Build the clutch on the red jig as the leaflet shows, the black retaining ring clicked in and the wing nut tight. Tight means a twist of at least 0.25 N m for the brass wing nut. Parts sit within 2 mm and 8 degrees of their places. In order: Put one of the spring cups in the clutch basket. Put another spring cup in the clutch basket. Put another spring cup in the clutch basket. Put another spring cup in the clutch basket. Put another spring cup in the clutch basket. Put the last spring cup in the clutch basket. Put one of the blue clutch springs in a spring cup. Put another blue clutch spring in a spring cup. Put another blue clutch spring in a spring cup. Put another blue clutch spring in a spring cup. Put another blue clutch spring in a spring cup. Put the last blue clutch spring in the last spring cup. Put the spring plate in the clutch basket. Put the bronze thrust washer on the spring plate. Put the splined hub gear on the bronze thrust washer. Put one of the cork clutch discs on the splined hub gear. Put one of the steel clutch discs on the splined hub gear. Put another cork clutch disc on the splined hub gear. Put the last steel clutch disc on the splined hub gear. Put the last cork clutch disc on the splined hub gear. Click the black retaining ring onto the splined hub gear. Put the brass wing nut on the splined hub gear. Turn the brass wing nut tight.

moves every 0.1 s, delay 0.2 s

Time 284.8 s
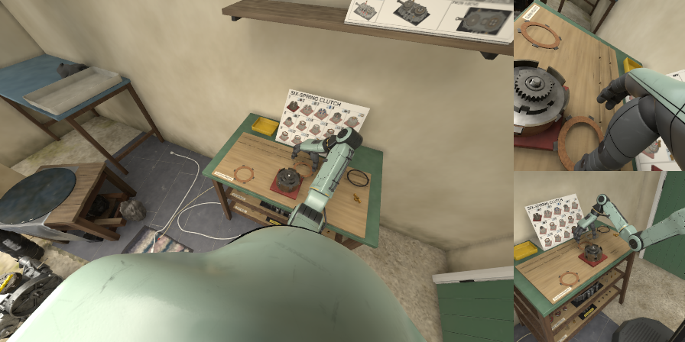C553 R562668383500600501430499572101t520496649i530617650m508616650r487548579e543645304

R503510505500497500500t500492499i500506500m500509500
R505515507499496500500i500506499
R506519507499496500500
R506518507500496500500
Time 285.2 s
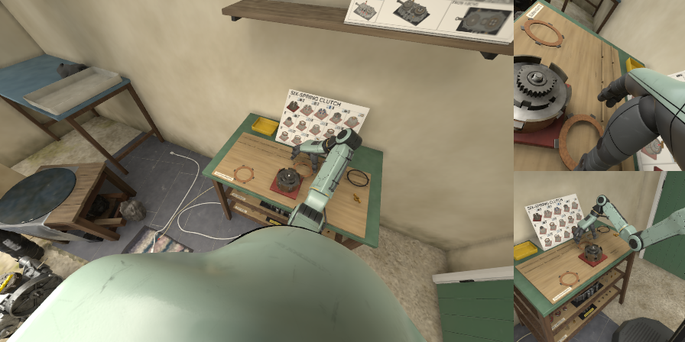C553 R562670383500600501429499570112t520490649i531622650m508622650r487548579e543645304

R505516506500497500500t500499500
R503511505
R502505504
hold
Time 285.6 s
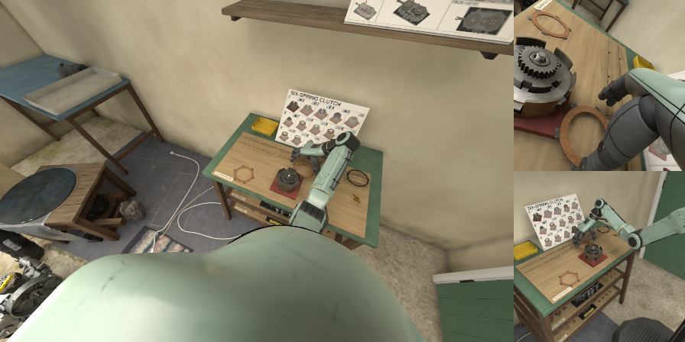C553 R564677385500600499424500566115t520487647i531625649m508625650r487548579e544643306

hold
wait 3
R501508504500500501500
R502513504500501502500
R502514504
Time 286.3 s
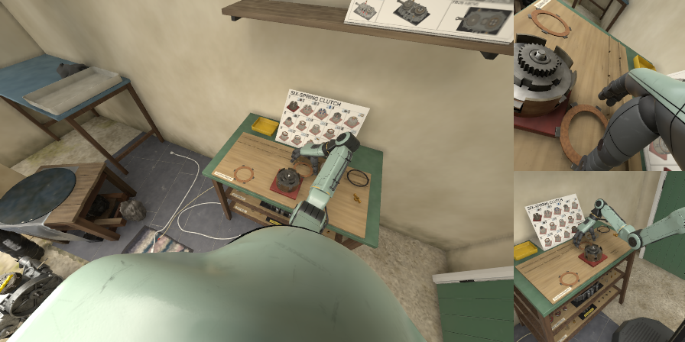C553 R564677385500600500425500566115t520487648i531625649m508625650r487548579e544643306

R502513504
R501511504
R501509504
hold
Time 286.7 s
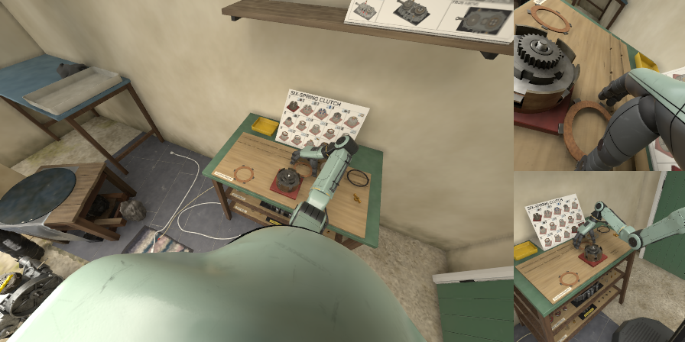C553 R564682385498600500425499566115t520487648i531625649m508625650r487548579e544643305

hold
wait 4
Ri500496501m500499500
Ri500492501m500496500
Ri500498501
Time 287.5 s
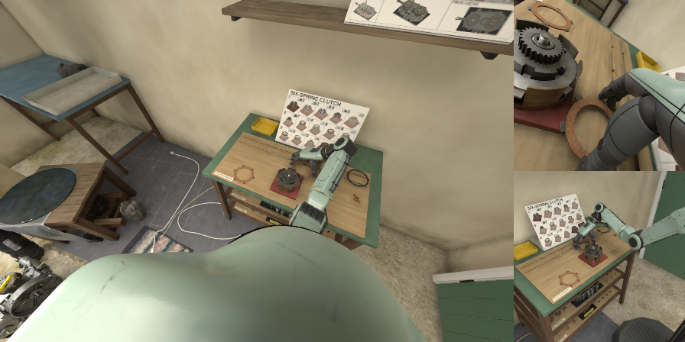C553 R564684385498600500425499566115t520486647i531626649m508625650r487548579e544644305

Rm500496500
Rt500505501i500498500m500499500
Rt500507502i500494501m500499500r500501497
Ri500497500m500498500r500500496
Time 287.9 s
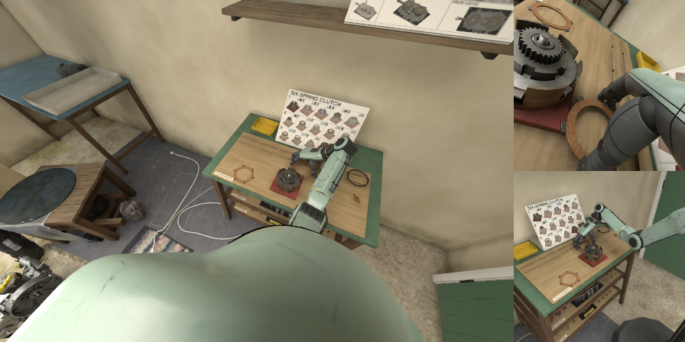C553 R564684385498600500425499566115t520486647i531623650m508623650r487548579e544644305

Rt499508502i500501498m500494500
Ri500502498r500500497
Rr500500497
Rm501495501r500501497
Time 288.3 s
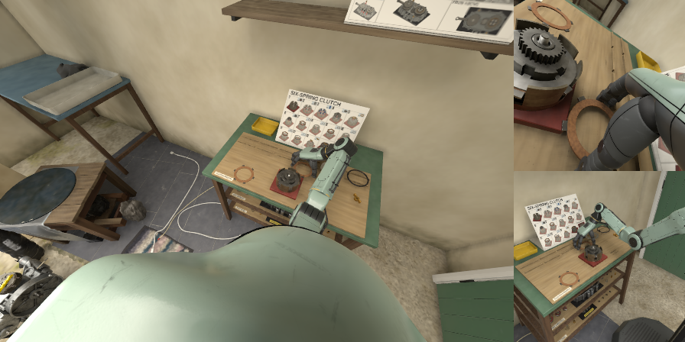C553 R564684385498600500425499566113t520488648i531617651m508623649r487548576e544644305

hold
hold
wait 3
R501498504t500505502i499499501r500501499
R501492503
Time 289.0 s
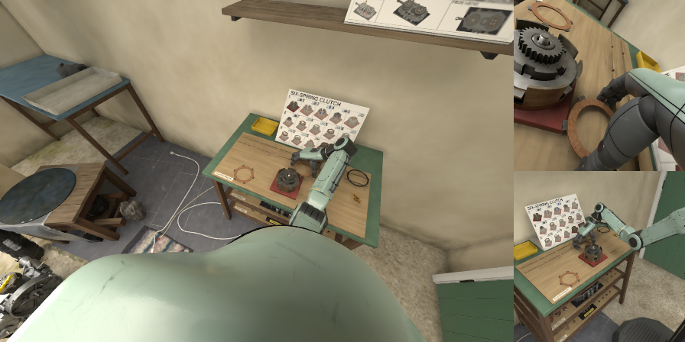C553 R564684385498600500425499566113t520489648i531618650m508624650r487549572e544644305

R501486503
R500481503
R499476502500501500500t500503501i500498500m499498500
R497473500500503500500t500502501i500497500
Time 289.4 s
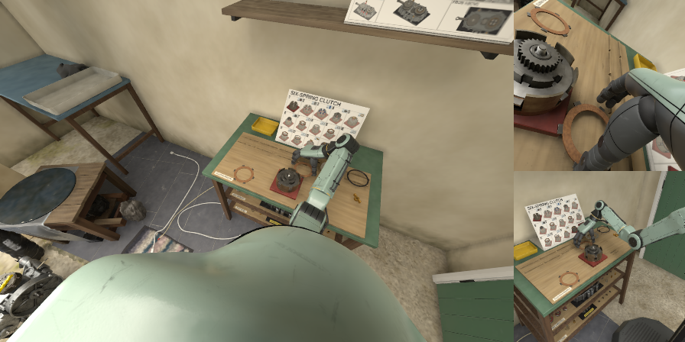C553 R564678385499600500425499566107t520493649i530618651m509619650r487550571e544643305

R494478497500506500500t500500499i500500499m500498499r500498509
Rt500501499i500500499m500497500
Rm500498500
Rt499499500r500500501
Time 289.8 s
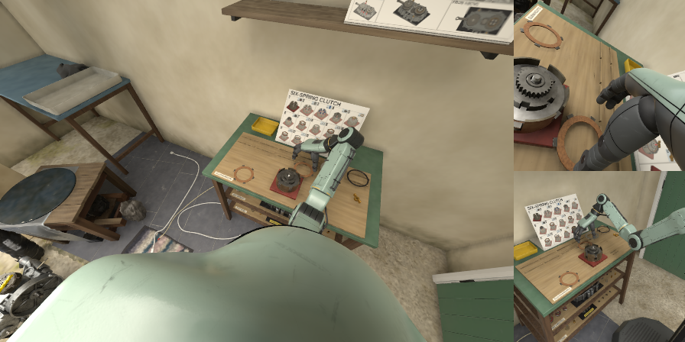C553 R562667383499600501429499571102t520495650i530616650m508617650r487549576e544644305

Rt499500500
Rt500502500
R500502502t500499500i500503500m500502500
R501506503t500495500i500506500m500506500
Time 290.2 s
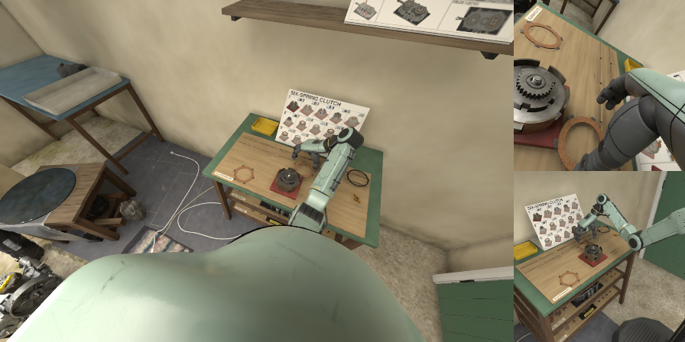C553 R562668383499600500429499571101t519495649i530615650m508616650r487548580e543644304

R503511505t500492499i500507500m500509500
R505515506t500494499i500506500m500508500
R506518507500501500500t500496499m500504500
R506518507
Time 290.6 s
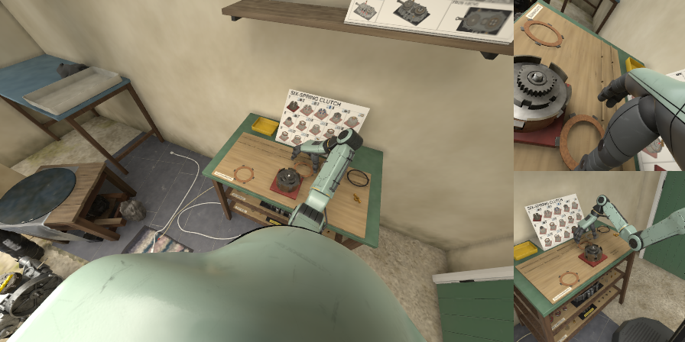C553 R562670383499600500429499570115t519489648i531623650m508623650r487548579e543644304

R505516506
R503511505
hold
hold
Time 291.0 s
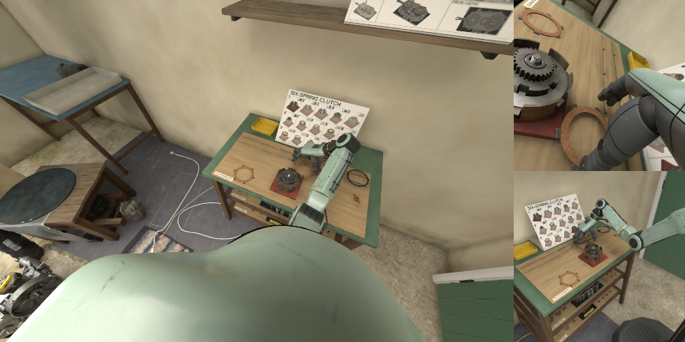C553 R564677384499600500430499571115t519487647i530623650m508626650r487548579e544644304

hold
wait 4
R502508504499500500500
R502513505
R502514505500501500500
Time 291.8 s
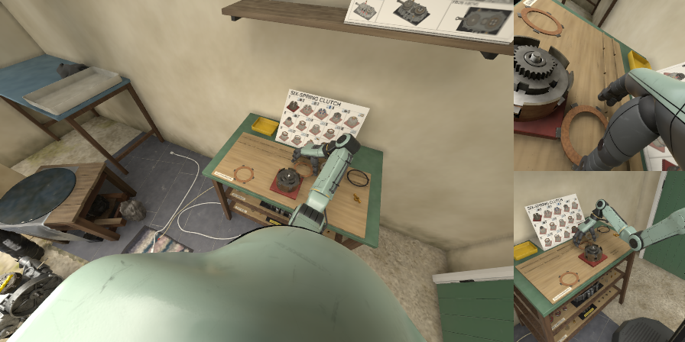C553 R564677384499600500430499571115t519487647i530623650m508626650r487548579e544645304

R502513504
R501511504
R501509504
Ri500502499
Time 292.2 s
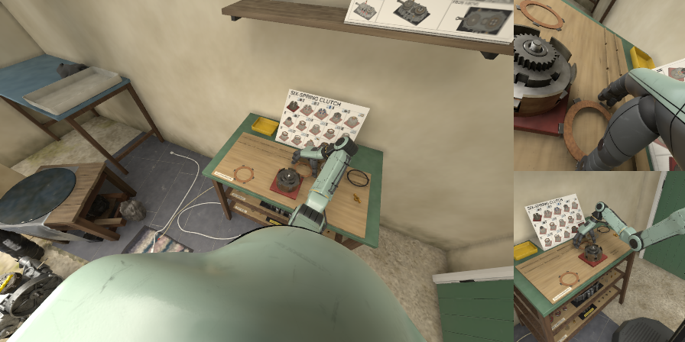C553 R565682385499600499430500572115t519487647i530623650m508626650r487548579e543645303

hold
Rt501502501
Ri500503499
hold
Ri501503499
